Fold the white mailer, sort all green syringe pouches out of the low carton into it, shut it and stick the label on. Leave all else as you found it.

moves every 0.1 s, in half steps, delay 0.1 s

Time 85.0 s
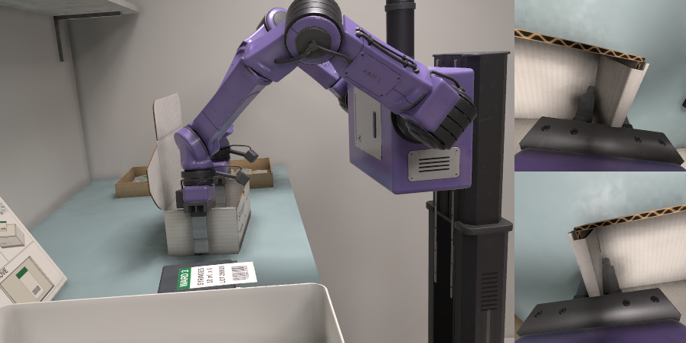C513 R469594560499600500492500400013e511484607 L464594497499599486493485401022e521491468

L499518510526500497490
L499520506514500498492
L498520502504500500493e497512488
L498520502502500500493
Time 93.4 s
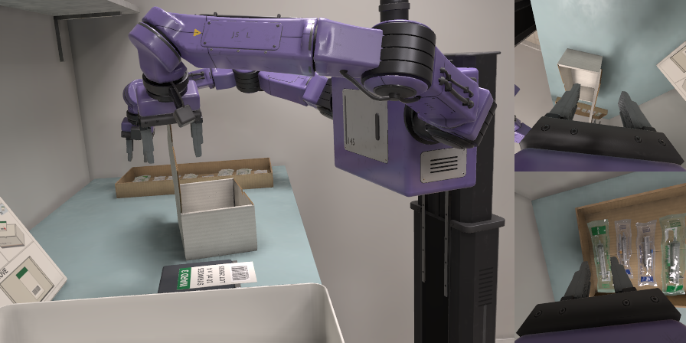C513 R398574653483595525598516507038e491513638 L459539471492586550402503479070e545504430

L500500500
hold
R502498500 L502498500
R504496502 L504498500
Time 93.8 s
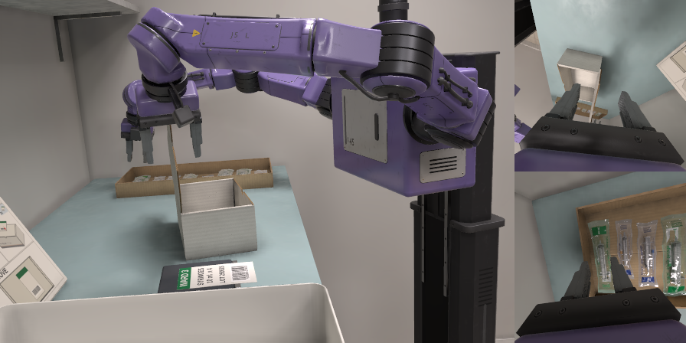C513 R398575653483595525598516507038e491513638 L459540471492586550402503479070e545504430

L504498500
hold
hold
hold
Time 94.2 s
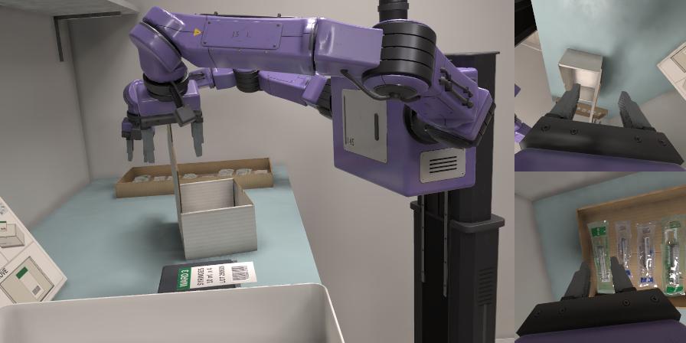C513 R399574653483595525598516507038e492513639 L460539471492586550402503479070e546504430

hold
R494540497498506500500
R490576497498512500500
R490596501
R489586505
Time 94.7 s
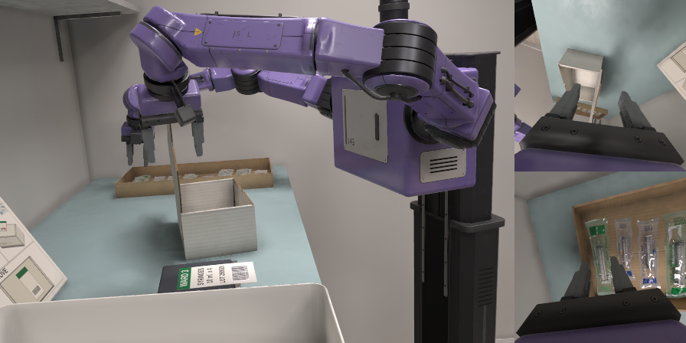C513 R398580653484595525599516504038e490515637 L460539471492586550402503479070e546504430

R493566505
R497546506
R498524502
hold
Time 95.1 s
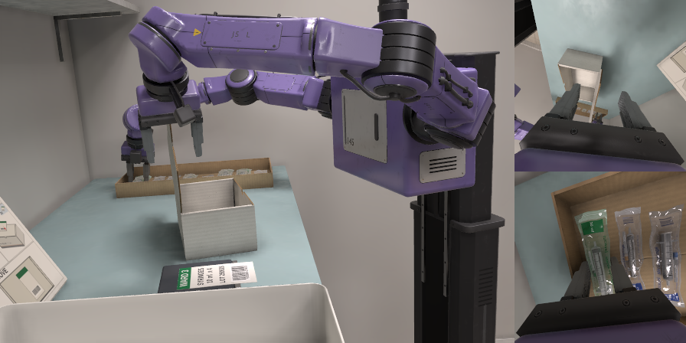C513 R397593654484595525599516502038e487521634 L459539471492586550402503479070e546504430

L500500500
hold
R500506504500500500497
R500506504500500500509
